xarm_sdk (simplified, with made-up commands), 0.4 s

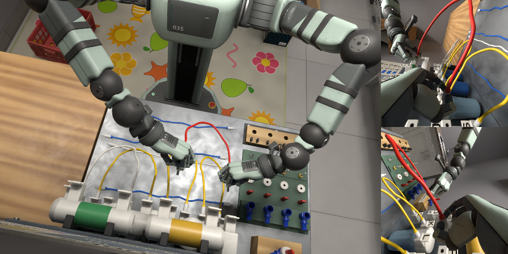R 574 48 276, 45 24 -86, -1 96 26, 2, tips 15 28 90, 15 49 91, 5 37 53, -9 36 47. L 575 188 197, 44 -23 -87, 0 97 -26, 2, tips 15 -28 91, 16 -48 92, 6 -38 52, -8 -37 46. Base. Camera 759 37 956, -41 3 -91, -16 98 10
right.set_servo_cartesian([573.7, 48.3, 276.0, 163.0, 25.7, 172.9])
right.set_gripper_position(25)
right.move_thumb(15.1, 28.1, 89.8)
right.move_index(15.3, 48.7, 91.0)
right.move_middle(5.2, 37.5, 52.8)
right.move_ring(-8.6, 36.3, 46.6)
left.set_servo_cartesian([574.5, 188.0, 197.3, -163.4, 25.3, -172.6])
left.set_gripper_position(25)
left.move_thumb(15.2, -27.9, 90.5)
left.move_index(15.9, -48.1, 91.7)
left.move_middle(5.7, -37.7, 52.5)
left.move_ring(-8.4, -36.6, 46.1)
base.move(0.0, 0.0, 0.0)

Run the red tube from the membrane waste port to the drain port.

right.set_servo_cartesian([573.8, 47.9, 275.1, 163.0, 25.6, 172.9])
right.set_gripper_position(0)
right.move_thumb(15.8, 34.0, 86.6)
right.move_index(16.3, 43.6, 88.2)
right.move_middle(5.2, 37.5, 52.7)
right.move_ring(-8.6, 36.3, 46.5)
left.set_servo_cartesian([574.5, 187.3, 196.9, -163.4, 25.2, -172.7])
left.set_gripper_position(0)
left.move_thumb(16.4, -35.6, 87.1)
left.move_index(16.9, -41.0, 87.8)
left.move_middle(5.7, -37.7, 52.4)
base.move(7.1, -0.9, 0.0)
